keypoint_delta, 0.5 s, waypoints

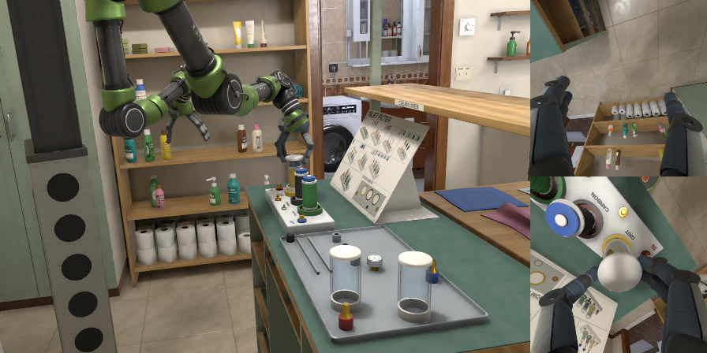R 76 335 1441, -5 100 3, -86 -6 51, 50, tips 0 -34 145, 12 34 146, -12 34 147. L -299 294 1683, 10 98 17, -98 7 19, 126, tips 0 75 145, 12 -74 147, -12 -74 147. Base. Camera 1345, -1 26 97, 100 5 0

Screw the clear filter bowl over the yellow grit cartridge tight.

R497500498469499488544502518t500508498i500493499m500494499 L500500500500500501500501501 B500500500
